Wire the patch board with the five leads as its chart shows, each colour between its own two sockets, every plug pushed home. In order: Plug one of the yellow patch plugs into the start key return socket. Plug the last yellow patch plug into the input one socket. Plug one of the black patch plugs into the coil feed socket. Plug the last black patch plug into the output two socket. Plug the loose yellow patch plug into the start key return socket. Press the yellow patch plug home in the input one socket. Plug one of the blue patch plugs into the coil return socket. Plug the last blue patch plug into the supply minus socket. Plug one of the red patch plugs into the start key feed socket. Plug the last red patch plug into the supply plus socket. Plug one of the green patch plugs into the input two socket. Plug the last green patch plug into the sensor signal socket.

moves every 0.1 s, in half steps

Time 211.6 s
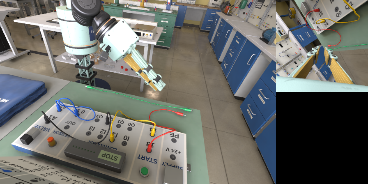C537 R524574362573566482468556576024e435427447

R521522530523526489500
R521524530524524487500
R521524532524524487500
R518526528523526489500
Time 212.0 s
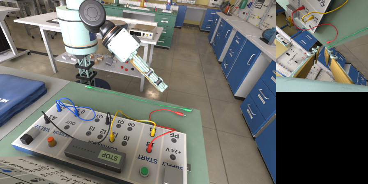C537 R528580369575562479489543589024e439429448

R516526527525526489500
R516528523526526488500
R514530522524526487500
R512530521523526489500
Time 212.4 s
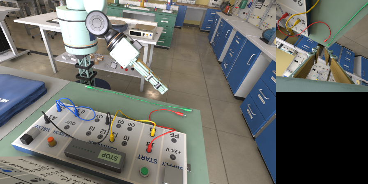C537 R532586374576560475511526596024e443432448

R509530518523526489500
R507530514523526489500
R505530513523524489500
R505528509520520490500
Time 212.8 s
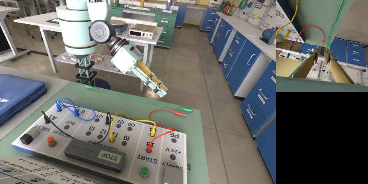C537 R533592377576558471531507595024e447436447

R502526505514516493500
R501522503509510495500
R501518503505506498500
R500512500
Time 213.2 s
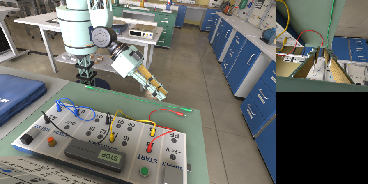C537 R533597377576558469538500593024e449440446

R501506503
R500502500
hold
hold
hold
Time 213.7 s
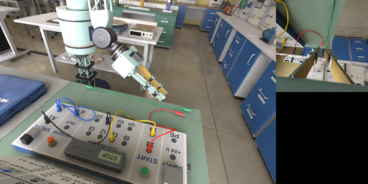C537 R533597377576558469537500593024e449440446

R517506492
R538512485
R557520478500502500500
R563522474
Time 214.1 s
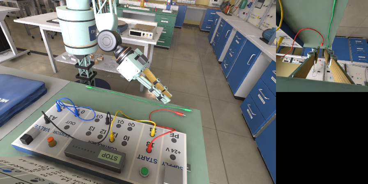C537 R541599374576558470537500593024e453444446

R565528473
R561536473
R543536483
R525534489498504499500
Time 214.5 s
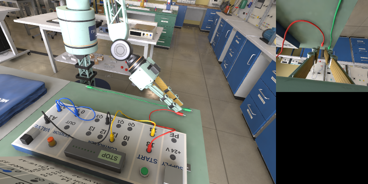C537 R553607369576558470537499593024e461455446

R509530495
R503526499
R500520500
R500510500
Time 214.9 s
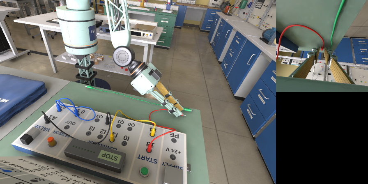C537 R554612369575558469539500592024e462460445

hold
hold
R500504500500500500490
R500504500500500500490
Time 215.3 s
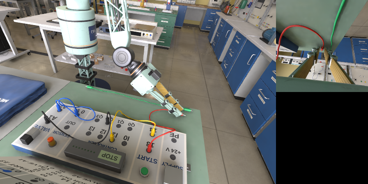C537 R554612369576557468539500592020e462460445

R500504500500500500490
R500502500500500500493
R500502500502500501493
R500502500502500501493
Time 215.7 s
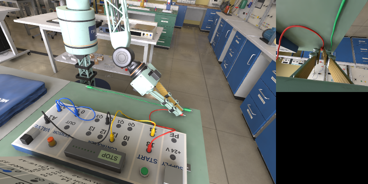C537 R554612369576557469539499592012e462461445

R500502500500500500494
R500502500499500502494
R500494500499500502494
R498478499
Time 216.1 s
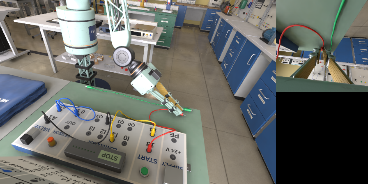C537 R554612369575557468539500592011e462460445

R498458495498498504500
R495444491497490512500
R495442487493482521500
R494448484490478526500
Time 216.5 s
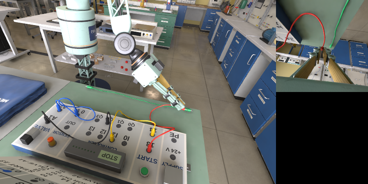C537 R553600367572563472530508595011e460450447

R493456481487478527500
R492464479487478527500
R490470478487478527500
R490476480487480527500
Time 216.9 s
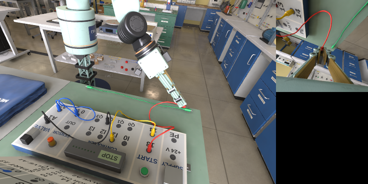C537 R551593362563574477510521597011e459443450

R492480479488482525500
R492482479489482524500
R493484477488482525500
R491486476486480525500
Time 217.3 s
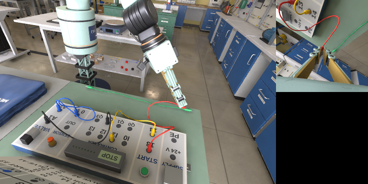C537 R550590358554582479494529596011e460441451

R491488476486480525500
R489492475486480525500
R490494473485480528500
R489494471484478530500
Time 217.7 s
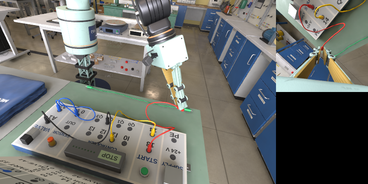C537 R547587351540589478470535589011e463443452

R488498468484478530500
R488500468484478530500
R489502466484478530500
R491502467484478530500
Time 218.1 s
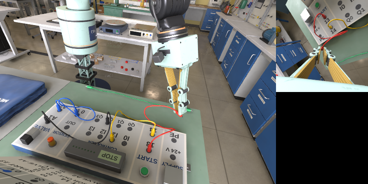C537 R545587345527593475451536579011e467449452

R489502466484478530500
R492506465484478530500
R492506465484478530500
R493508468484478530500
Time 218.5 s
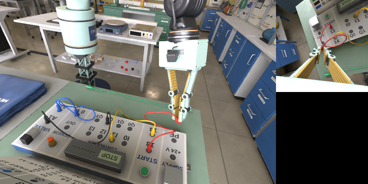C537 R543587336510594468429529564011e472458452

R494508466482476529500
R494510466482476529500
R494512466481476531500
R495512469481478531500
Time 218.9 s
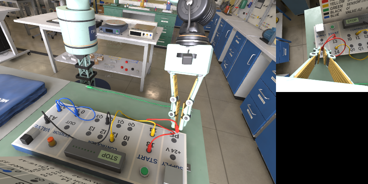C537 R541588328497591458413519546011e478467452

R496510470482478529500
R496512470484476530500
R495514467484476530500
R494516466483478527500
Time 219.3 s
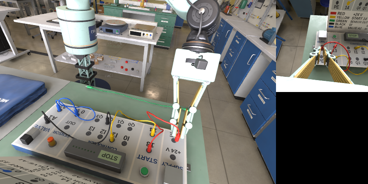C537 R540590322488586450405506531011e482478453

R492518459488488516500
R492520461495496506500
R494524475
R497522492497498501500
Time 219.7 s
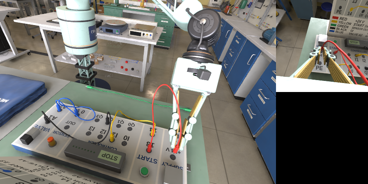C537 R538594314485582445403500526011e483491451

R500514500
R501510503
R501506503
hold
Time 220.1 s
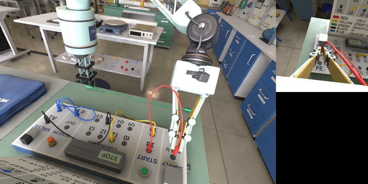C537 R538595314485582444403499525011e483491452

hold
hold
R499508502499500497500
R499516502
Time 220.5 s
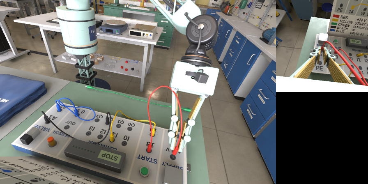C537 R538597315485582444403500526011e483491451

R500516500
R500516500
R500520500
R500526500
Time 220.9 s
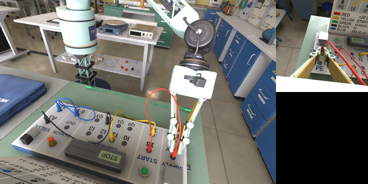C537 R538600315486582444403501526011e483493451

R500530500
R500526500
R500524500
hold
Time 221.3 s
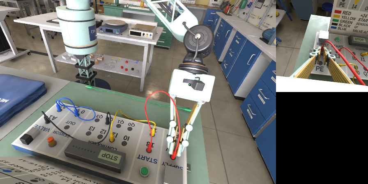C537 R538602314485581443403500526011e483496451

R499516502
hold
hold
R499510502
R499504502503500499513
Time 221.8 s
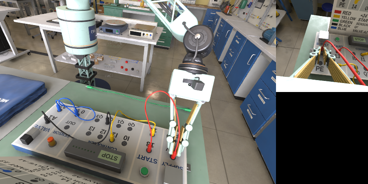C537 R538602314485581443403501526011e483495451

hold
hold
hold
R499496502
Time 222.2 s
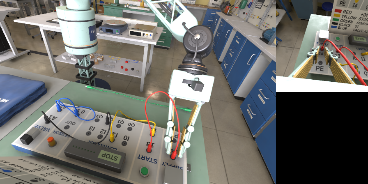C537 R538603315486581444403501526024e483495451

R504482511
R507462523
R511436543502498501500
R512418556505496503500
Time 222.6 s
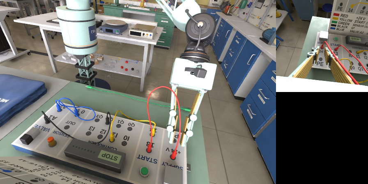C537 R540593321487581443403501524024e484482454

R511412562515492507500
R506416562525486514500
R504426563532482517500
R503430565532480517500
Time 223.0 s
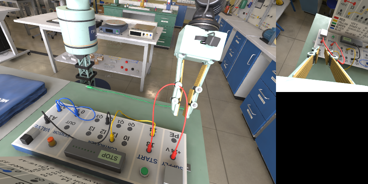C537 R542576335485587454401490511024e484462459

R498440565532480517500
R492448565531480519500
R486456564533480520500
R479464565534480518500
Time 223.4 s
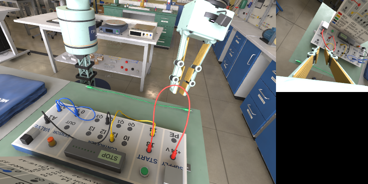C537 R540564349481593469403477492024e484454462

R470472565532480517500
R464478565531480519500
R456484566531480519500
R450494565533480520500
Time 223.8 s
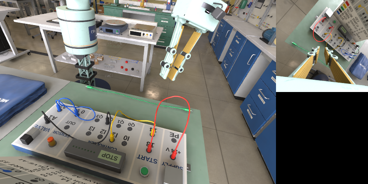C537 R531560363473595484409469471024e482447464

R442498564533480520500
R438504562531480519500
R432510561531480519500
R427516559533480520500
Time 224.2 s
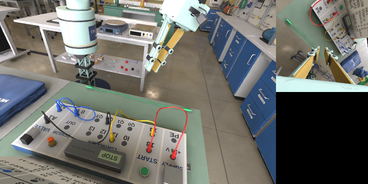C537 R520561375464593496418467453024e480442465

R424520555533480520500
R420522553531480519500
R417528550531480519500
R417534545531480519500
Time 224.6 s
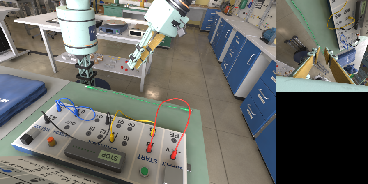C537 R500567387452587509434470431024e477440464

R418536544531480519500
R422538541530480521500
R424544535530480521500
R429548529528480520500
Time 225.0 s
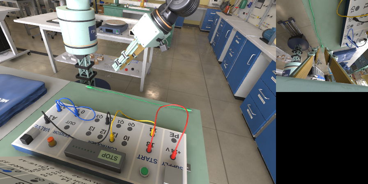C537 R484575396439577517449479417024e476444461

R435550525529478518500
R444554521529478518500
R453558516528478520500
R463560514527480519500
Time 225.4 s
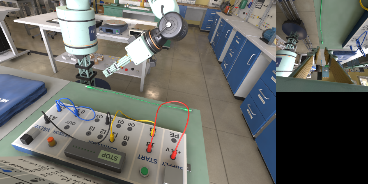C537 R472586400427565521465492407024e478456457

R476556509521482516500
R485548504516486512500
R493536501510492507500
R497526501503496503500
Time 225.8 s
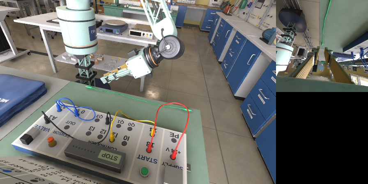C537 R469596401421558522473500404024e481470454

R499514502
R500506500
R500504500
R500502500
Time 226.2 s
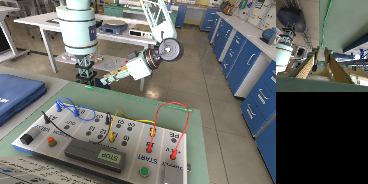C537 R469597401421557521474500403024e482472454

hold
hold
R482504505
R462510511
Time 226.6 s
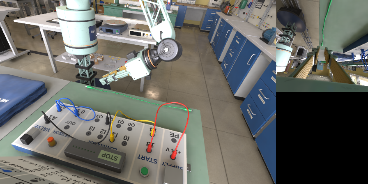C537 R467598402421557521474499403024e481471454

R442516515
R435522516501500498500
R433530517
R437536517
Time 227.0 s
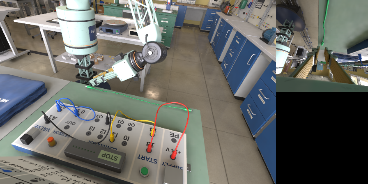C537 R453604405421557521474500403024e476466452

R457536513
R475534506
R492530503
R497528501
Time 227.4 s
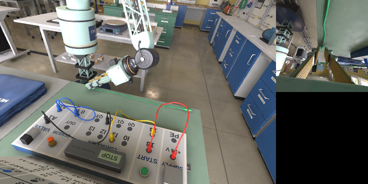C537 R448610407421557521474500403024e474469449

R500520500
R500510500
hold
hold
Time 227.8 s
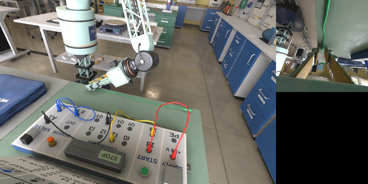C537 R448612407421557521474500403024e474471449

R501504498500500500490
R501504498500500500490
R500504500501498498490
hold
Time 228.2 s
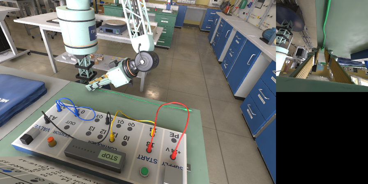C537 R448612407421557521474500403024e474471449

hold
R501504498500500500500
R502502501500502500485
hold
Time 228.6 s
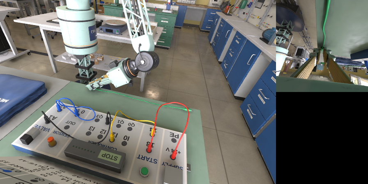C537 R448612407421557521474500403012e474471449

R500502500501500498500
hold
R500494500
R500478500
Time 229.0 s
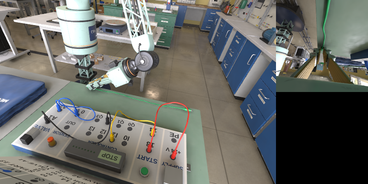C537 R448612407421557521474500403011e474471449

R502454496
R505430494499500497500
R509414486495504491500
R512402479491506481500
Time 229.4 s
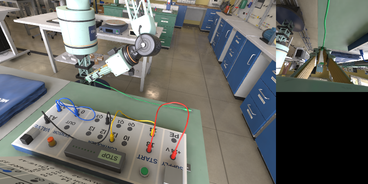C537 R449596405424562519474498403011e472457452

R514402469488508473500
R518406460486508467500
R522418448486508467500
R524430443487508465500
